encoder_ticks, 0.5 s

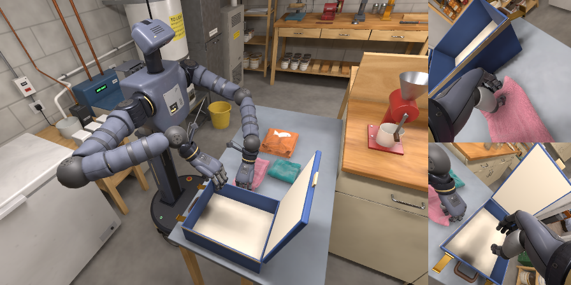R joints 97 79 -90 128 69 -67 46, 468 -294 233, 0 0 -100, 99 13 0, 36, tips 15 21 124, 21 72 125, 4 72 125, -13 72 122, -28 75 109. L joints 71 4 -91 68 87 -55 -31, 510 -113 16, 0 15 -99, 1 99 15, 12, tips 16 -36 122, 21 -63 125, 4 -64 125, -13 -61 122, -28 -63 109. Torso joints 692. Base. Camera 754 -740 854, -39 66 -64, 89 45 -9
3150,2947,1025,3510,2838,1281,2576,36,15,21,124,21,72,125,4,72,125,-13,72,122,-28,75,109,2851,2097,1010,2822,3041,1420,1696,12,16,-36,122,21,-63,125,4,-64,125,-13,-61,122,-28,-63,109,692,0,0,2048

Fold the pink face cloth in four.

3149,2946,1025,3509,2839,1281,2576,36,15,21,124,21,72,125,4,72,125,-13,72,122,-28,75,109,2851,2099,1006,2821,3036,1416,1703,0,16,-42,122,20,-57,124,4,-60,125,-13,-59,122,-28,-60,109,692,0,0,2048
